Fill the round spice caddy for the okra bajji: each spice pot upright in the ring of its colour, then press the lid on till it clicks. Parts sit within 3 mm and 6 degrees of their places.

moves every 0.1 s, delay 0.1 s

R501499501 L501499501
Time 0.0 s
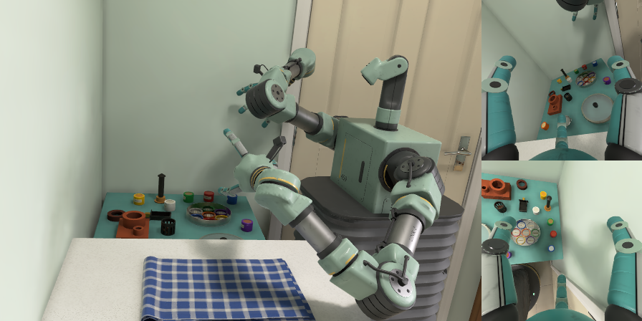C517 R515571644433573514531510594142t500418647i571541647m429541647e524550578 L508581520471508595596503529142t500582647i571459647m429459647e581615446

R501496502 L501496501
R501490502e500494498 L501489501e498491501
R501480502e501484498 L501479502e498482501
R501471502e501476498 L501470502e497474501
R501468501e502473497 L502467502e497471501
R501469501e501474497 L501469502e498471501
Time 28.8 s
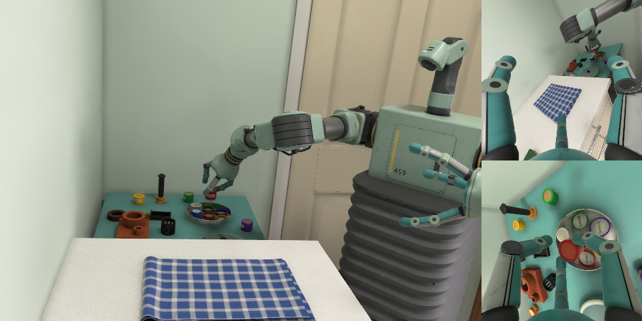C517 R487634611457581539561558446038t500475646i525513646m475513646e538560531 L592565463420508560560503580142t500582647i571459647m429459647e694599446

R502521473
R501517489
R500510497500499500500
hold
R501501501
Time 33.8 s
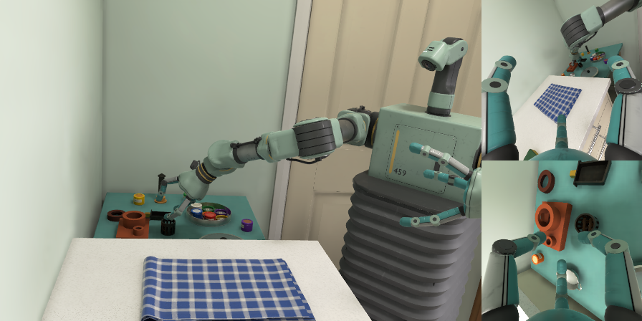C517 R458634565436575516573566480057t500464647i531518646m468518646e550562522 L592565463420508560560503580142t500582647i571459647m429459647e694599446

R454499447501481505500
R454499448501481505500
R456505451501482504500
R461512457501485504500
R473519470500489503500
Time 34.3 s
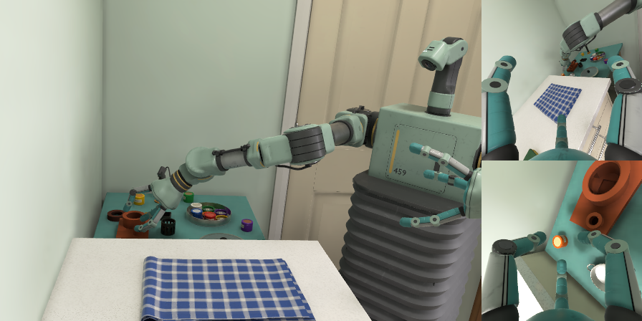C517 R440635542430571500571570500057t500464647i531518646m468518646e545567525 L592565463420508560560503580142t500582647i571459647m429459647e694599446

R485522484
R494517494
hold
hold
hold
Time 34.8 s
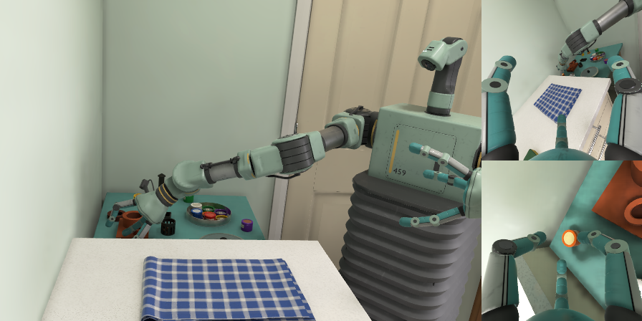C517 R433642534428570494569572506057t500464647i531518646m468518646e540574529 L592565463420508560560503580142t500582647i571459647m429459647e694599446

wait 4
R502499502
hold
hold
hold
R493507501500499500500t500502500i498499500m503498500
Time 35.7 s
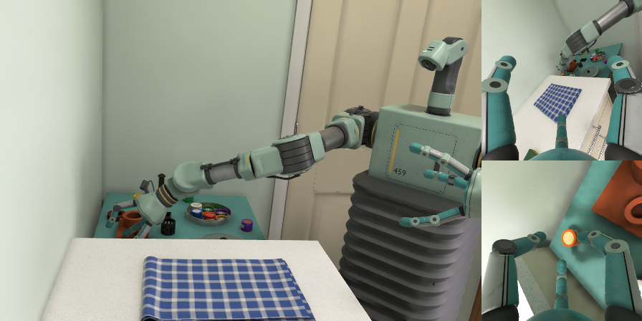C517 R433642534428569493569572506057t500464647i531518646m468518646e540575529 L592565463420508560560503580142t500582647i571459647m429459647e694599446

R485514501t500504499i496498499m504498499
R480520502t500502500i498499500m502499500
R480520502t500503499i497498499m503498499
R486516502t500502501i498499501m502499501
R492510502t500504501i497498501m503498501
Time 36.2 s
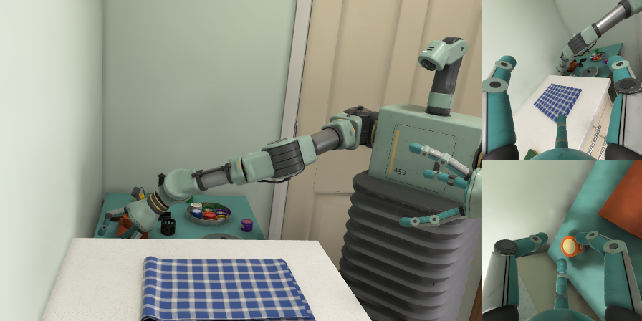C517 R427648534429570493569572507049t500467646i528516646m472516646e535579534 L592565463420508560560503580142t500582647i571459647m429459647e694599446

Rt500504501i497498501m503498501
Rt500505500i496498500m504498500
Rt500503499i497498499m503498499
Rt500505498i494497498m506497498
hold
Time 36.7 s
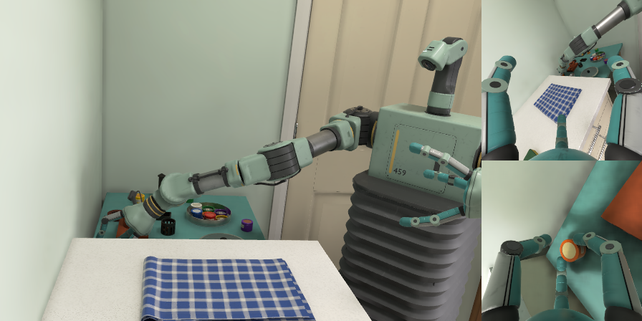C517 R425650533428569493569572507041t500473646i525514647m475514647e533582537 L592565463420508560560503580142t500582647i571459647m429459647e694599446

Rt500503499i494497498m506497498
hold
Rt500501500
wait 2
R503498502
hold
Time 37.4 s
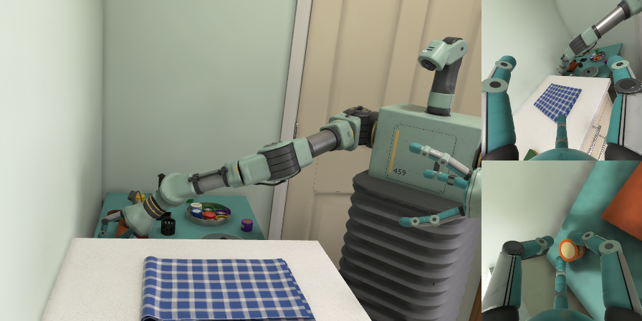C517 R425650534428569493569572507036t500477645i525512646m475512646e533582537 L592565463420508560560503580142t500582647i571459647m429459647e694599446

hold
hold
hold
R502487501
R503474502
R505456505500499500500
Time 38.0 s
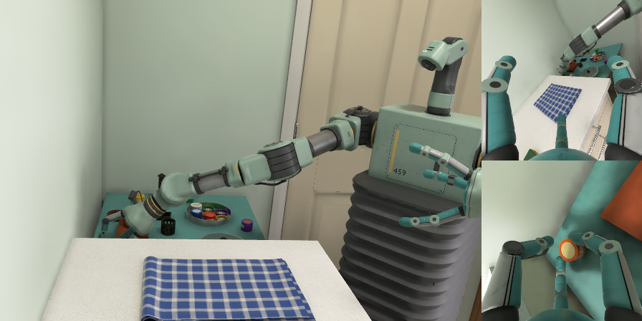C517 R425650534428569493569572507036t500477645i525512646m475512646e533582537 L592565463420508560560503580142t500582647i571459647m429459647e694599446

R510444511500498500500
R518441521500496500500
R526446531500494500500
R535460543500492500500
R541474549500491500500e510474493
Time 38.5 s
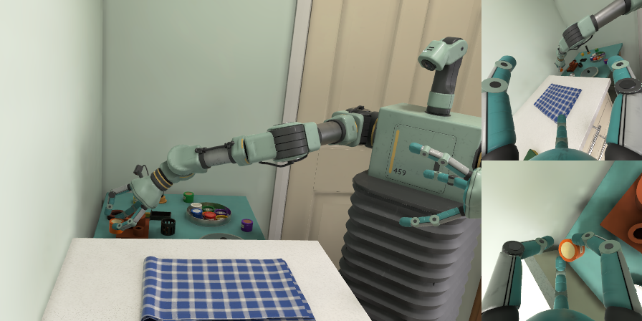C517 R429630539429569490569572510036t500477645i525512646m475512646e537566532 L592565463420508560560503580142t500582647i571459647m429459647e694599446

R545488554500490500500e504485498
R546497555500489500500
R546503557500489500500
R546506557500489500500
R546507557500489500500
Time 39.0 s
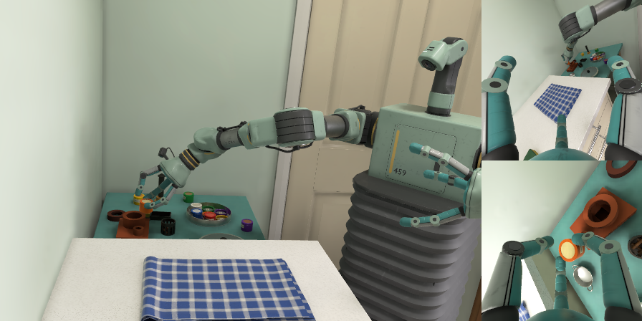C517 R446625559431569481567572519036t500477645i525512646m475512646e538557531 L592565463420508560560503580142t500582647i571459647m429459647e694599446

R547508557500489500500
R547508556500489500500e470496536
R547508556500489500500e467497543
R547508556500488500500e465498550
R546507556500488500500e465499556
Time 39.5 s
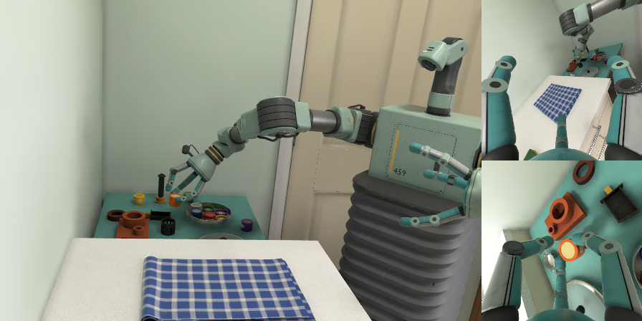C517 R464628582434569471563572529036t500477645i525512646m475512646e527554543 L592565463420508560560503580142t500582647i571459647m429459647e694600446

R547507556500488499500
R546508555500489499500
R543513551499490499500
R538519545499491500500
R528523532499493500500e484522546
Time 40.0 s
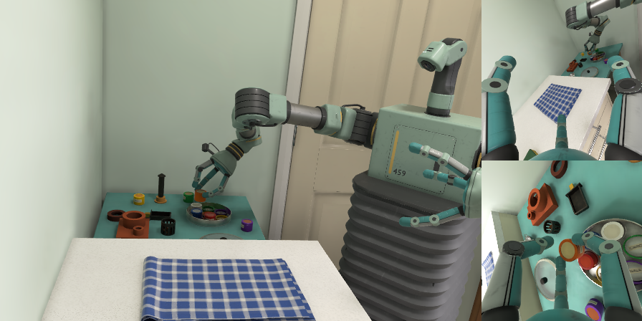C517 R481632604440570461558572539036t500477645i525512646m475512646e513554569 L592565463420508560560503580142t500582647i571459647m429459647e694600446

R517523519500496500500
R508516508
hold
hold
R501500500
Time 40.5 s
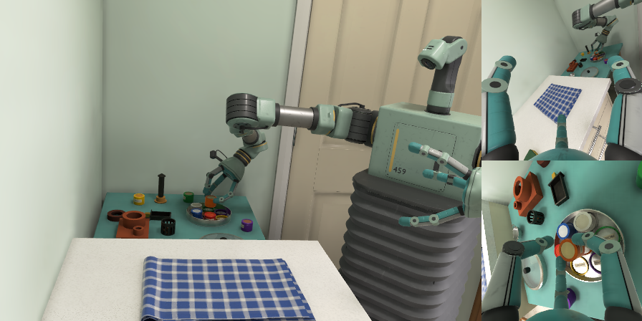C517 R488640613442569457556572542036t500477645i525512646m475512646e508561582 L592565463420508560560503580142t500582647i571459647m429459647e694599446

hold
hold
hold
R500506500
R499513500
R499518501
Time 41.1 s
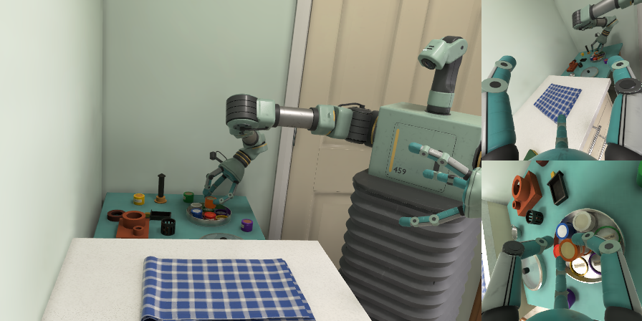C517 R488642612442570457556572542036t500477645i525512646m475512646e508562582 L592565463420508560560503580142t500582647i571459647m429459647e694599446

R500518501
R500517501
R501514500
R501509500
hold
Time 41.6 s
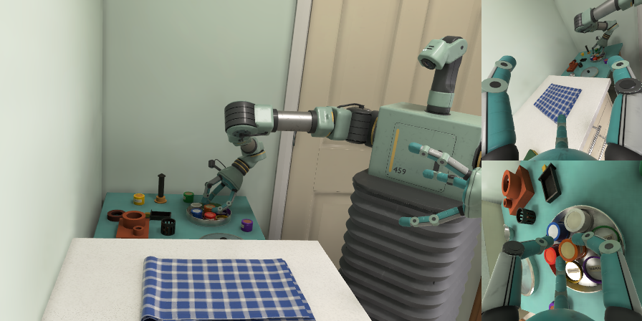C517 R488649612442569457556572542036t500477645i525512646m475512646e508567583 L592565463420508560560503580142t500582647i571459647m429459647e694599446

hold
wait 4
R500499499
hold
hold
hold
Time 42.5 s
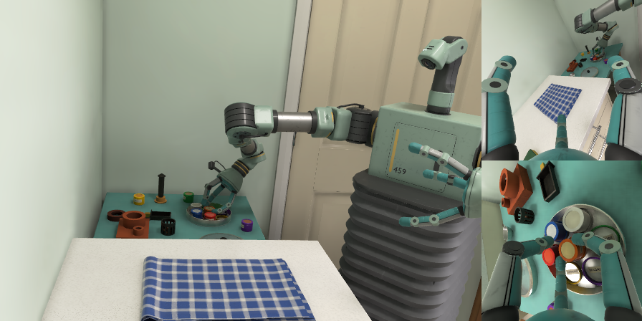C517 R487650612442570457556572542036t500477645i525512646m475512646e508568583 L592565463420508560560503580142t500582647i571459647m429459647e694599446

hold
Rt500497500i497500499m503501499
R501498500t500491501i502503500m498504500
Rt500488501i506506500m494506500
Rt500490501i506506500m494506500
hold
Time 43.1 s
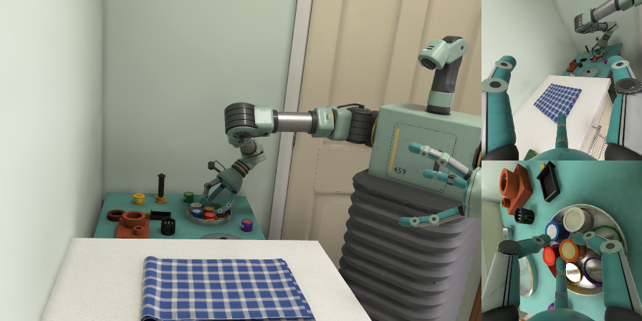C517 R487650612442570457556572542045t500470646i527514646m474515646e508568583 L592565463420508560560503580142t500582647i571459647m429459647e694599446

Rm498501500
Ri501500500
hold
R501498501
R501495501
R501485501
R500474502500501500500e502484492
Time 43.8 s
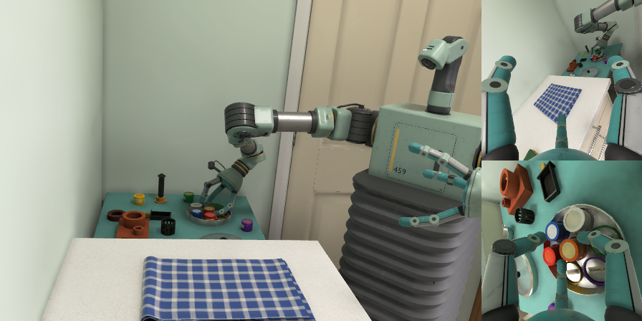C517 R487649612442570457556572542056t500464646i531518646m469518646e508568583 L592565463420508560560503580142t500582647i571459647m429459647e694599446

R498467506500506500500
R496466511500513500500
R494474515500519500500
R493485518500523501500
R492493520500524501500
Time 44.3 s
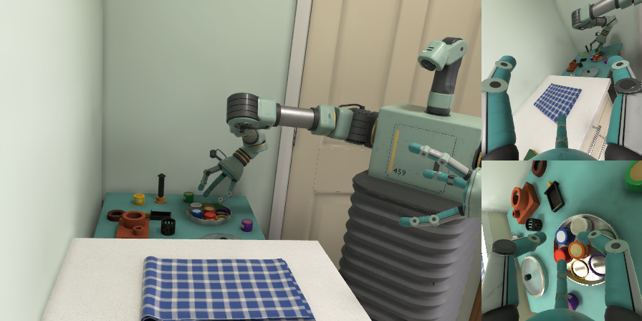C517 R486639615438570464560572535056t500464646i531518646m469518646e509559580 L592565463420508560560503580142t500582647i571459647m429459647e694599446

R491497521500525501500e504500486
R491498521500525500500
R491498521500525500500
R491497521500525500500
R491497521500525500500
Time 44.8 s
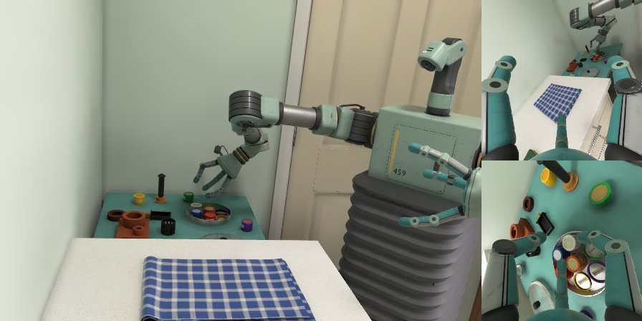C517 R482637623429570487568572513056t500464646i531518646m469518646e510558575 L592565463420508560560503580142t500582647i571459647m429459647e694600446

R491498521500525500500
R490498520500526500500
R490498520500526500500
R490497520500526500500e509506474
R490497521501525500500e508506477
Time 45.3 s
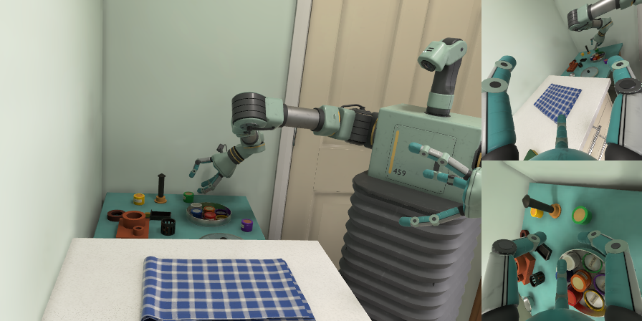C517 R477637632429570511569572488056t500464646i531518646m469518646e513558568 L592565463420508560560503580142t500582647i571459647m429459647e694600446

R490498521501525501500
R491500520501524500500
R492503518500523500500
R493510514500517500500
R496515509500511500500
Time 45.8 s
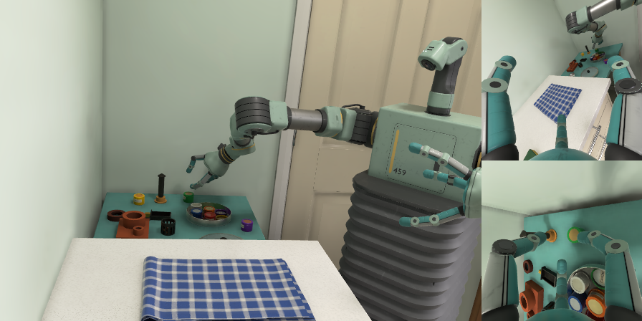C517 R473637641437570535561572466056t500464646i531518646m469518646e515559562 L592565463420508560560503580142t500582647i571459647m429459647e694599446

R499514505
hold
hold
R501500501
hold
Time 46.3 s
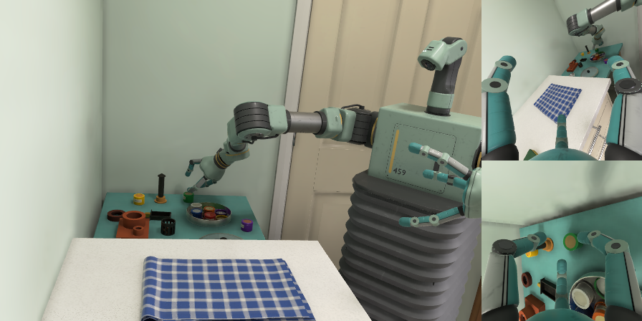C517 R472642643441570541557572461056t500464646i531518646m469518646e515562562 L592565463420508560560503580142t500582647i571459647m429459647e694599446

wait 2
R495507504t500502500i498499500m502499500
R490515507t500503499i496498499m504498499
R487521509t500502500i498499500m502499500
R488521508t500502500i497498500m503498500
R492516506i499499501m501499501
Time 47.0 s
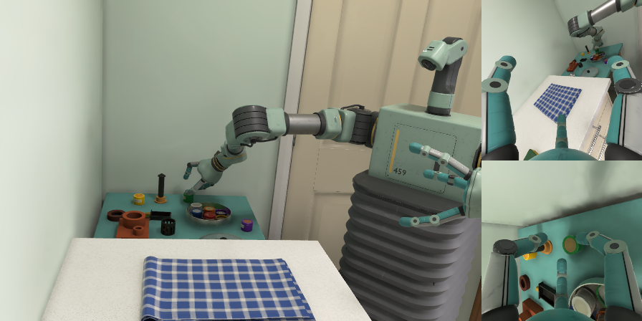C517 R469646644441570541558572461051t500467646i529517646m472517646e514566564 L592565463420508560560503580142t500582647i571459647m429459647e694599446

R495510503500500501500t500504501i497498501m503498501
Ri496498500m503498500
Rt500504500i496498500m504497500
Rt500502499i498499499m502499499
Rt500504498i495497498m506497498
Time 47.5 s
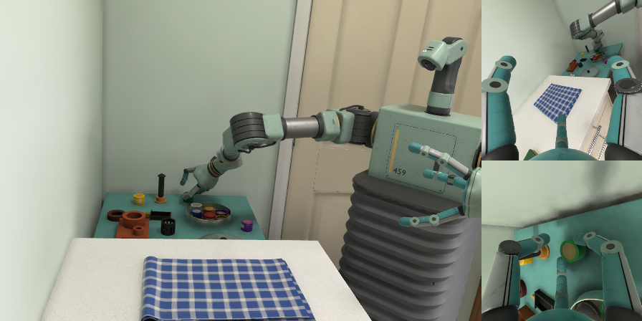C517 R466650646440569541557572461043t500471647i526515647m474515647e513570565 L592565463420508560560503580142t500582647i571459647m429459647e694599446

Rt500503499
Rt500503499i494497498
hold
Rt500501500
hold
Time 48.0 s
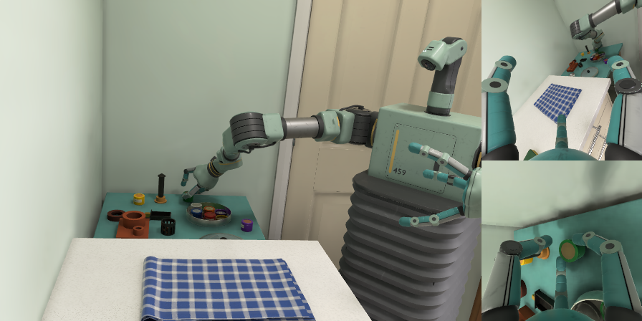C517 R466651646440569541557572461038t500475645i525513646m475513646e513571565 L592565463420508560560503580142t500582647i571459647m429459647e694599446

hold
R502487500
R502475500500499500500e502481495
R505463497500494500500
R508461494500488500500
R512470490500482500500
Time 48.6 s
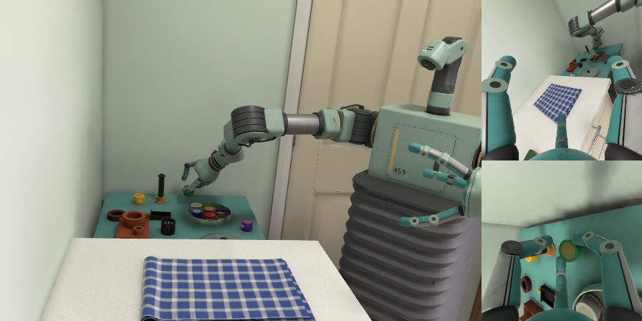C517 R467643645439569539558572463038t500475645i525512646m475513646e513566565 L592565463420508560560503580142t500582647i571459647m429459647e694599446

R513482488500478500500 L501499501
R514491488500476500500
R514496488500475500500
R515497487500475500500
R515497487500475500500
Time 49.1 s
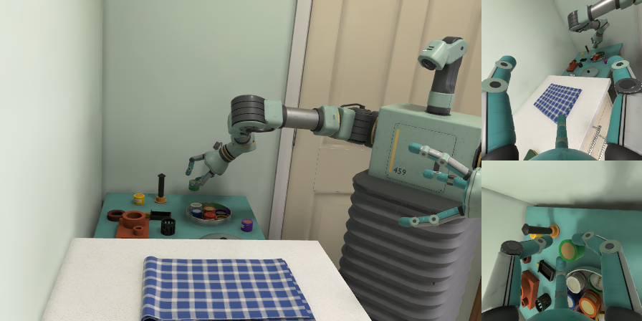C517 R472637640431569519567572482038t500475645i525512646m475513646e512559569 L592565463420508560560503580142t500582647i571459647m429459647e694599446

R515497487500475501500
R515497487499475501500e494498525
R514498487499474500500
R514498487499474500500
R514498487500474500500
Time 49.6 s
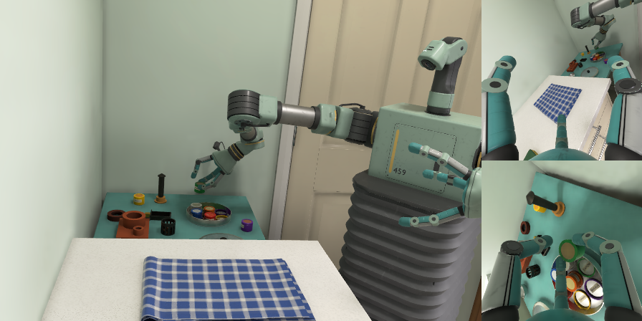C517 R477637634428569494569572506038t500475645i525512646m475513646e509558579 L592565463420508560560503580142t500582647i571459647m429459647e694599446

R514497487500475500500
R514497487500475500500
R513497487500475500500
R513498488500476500500
R512500489499477500500
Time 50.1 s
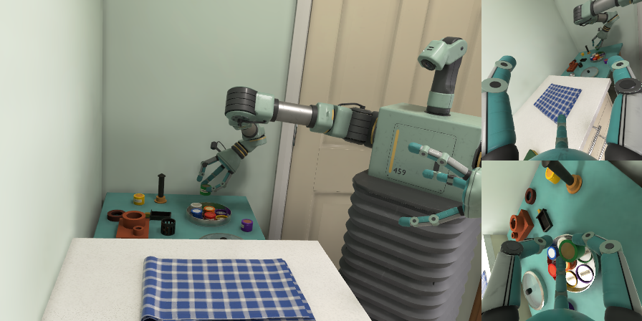C517 R483636628435570470563572530038t500475645i525512646m475513646e507557589 L592565463420508560560503580142t500582647i571459647m429459647e694599446

R510507491499483500500e498510508
R507513494499489500500e498514504
R504512497500494500500
R502507499
hold
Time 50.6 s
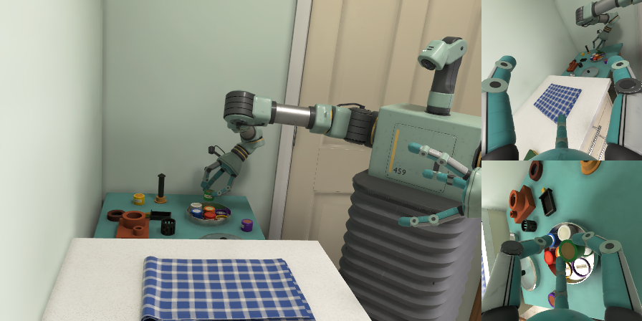C517 R486640625442569457556572541038t500475645i525512646m475513646e507561593 L592565463420508560560503580142t500582647i571459647m429459647e694599446

hold
hold
R501506501
R502513501
R502518501
R502518501
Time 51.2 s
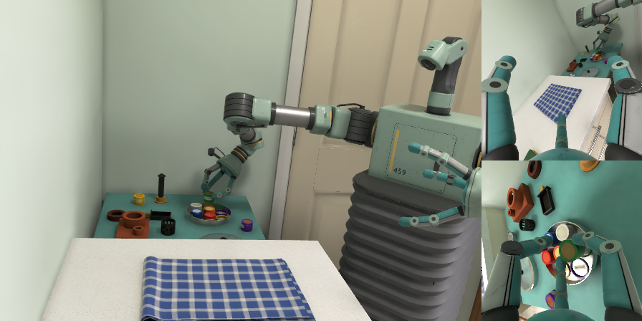C517 R486642625442569457556572542038t500475645i525512646m475513646e506563594 L592565463420508560560503580142t500582647i571459647m429459647e694599446

R501516501
R501513501
R501508500
hold
hold
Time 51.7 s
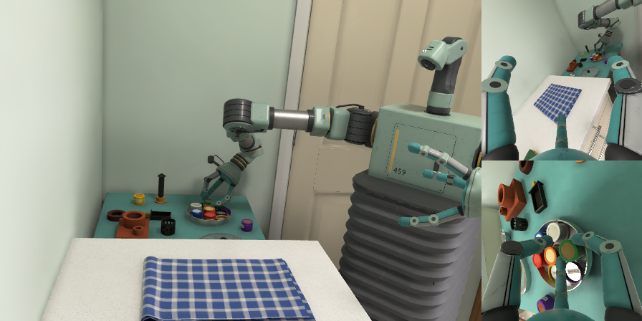C517 R486649625442569457556572541038t500475645i525512646m475513646e506568595 L592565463420508560560503580142t500582647i571459647m429459647e694599446

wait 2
Rt500499500i496499499m504499499
Rt500495501i500502500m500502500
Rt500490501i504505500m496504500
Rt500490501i506505500m494505500
Ri506505500m494505500
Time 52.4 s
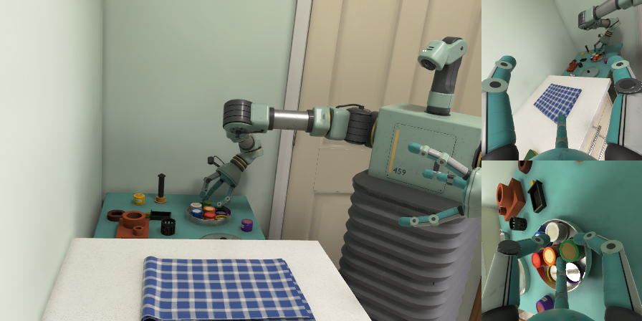C517 R486649625442569457556572541046t500469646i527515646m473515646e506568595 L592565463420508560560503580142t500582647i571459647m429459647e694599446

Ri506504501m497503500
Ri505504501m499501500
Ri504504501
Ri504505501
R501498501
R501491501i504505502
R500480501i502503501
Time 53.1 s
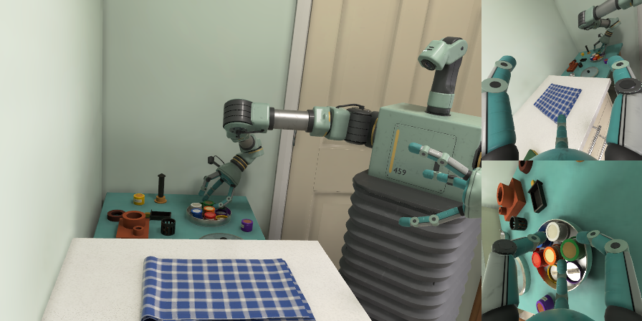C517 R486649625442569457556572542056t500464646i532518646m469518646e506568595 L592565463420508560560503580142t500582647i571459647m429459647e694599446

R494466501500501499500i499499500e501478485
R484453501501503497500i497497499e503471475
R469450503503506494500e505474465
R454455504504508491500
R442462506505510489500
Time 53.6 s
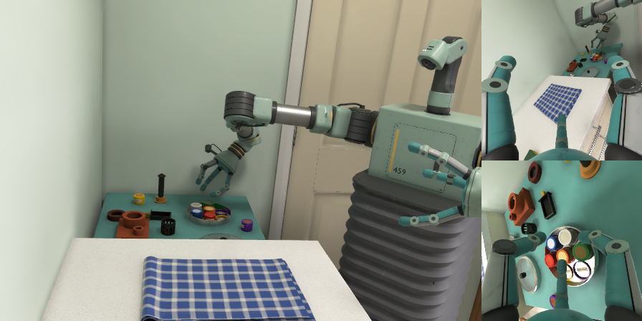C517 R482637625443572460559570541057t500464646i532519646m469518646e507560589 L592565463420508560560503580142t500582647i571459647m429459647e694599446

R435467506505511489500
R433470507506512488500
R432472507506512488500
R432476507507512488500e498511503
R433483507507512488500
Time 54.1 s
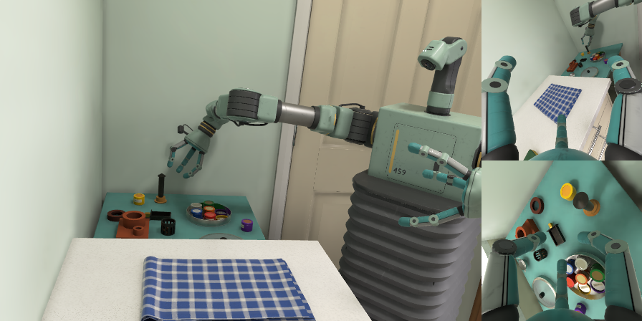C517 R457624627452583473575555536056t500464646i531518646m469518646e509556581 L592565463420508560560503580142t500582647i571459647m429459647e694599446

R437495507506512489500
R445512506505510490500
R453528505504509492500
R466542504503507494500
R477551503502505497500
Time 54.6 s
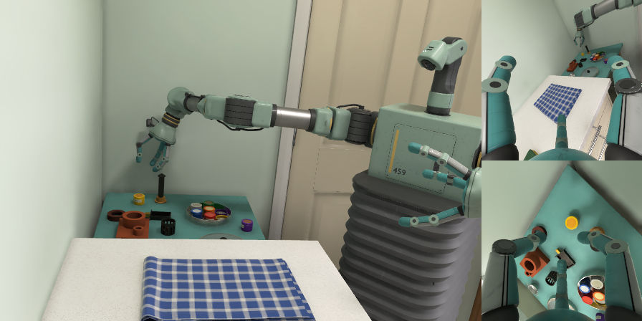C517 R432624629463592487588539528056t500464646i531518646m469518646e507564591 L592565463420508560560503580142t500582647i571459647m429459647e694599446

R489549502
R496539502
R500524501
R501511500500500500500
hold
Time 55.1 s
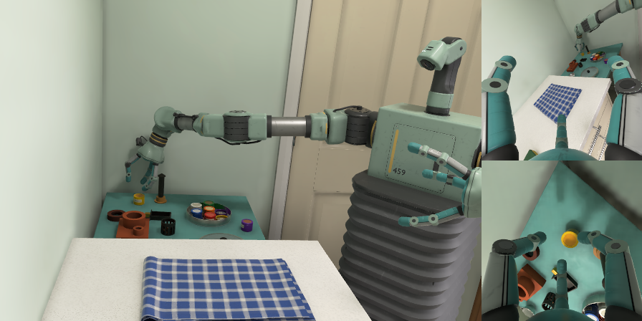C517 R426642630465593490590536525056t500464646i531518646m469518646e507577601 L592565463420509560560503580142t500582647i571459647m429459647e694599446

hold
hold
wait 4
R503498500
hold
hold
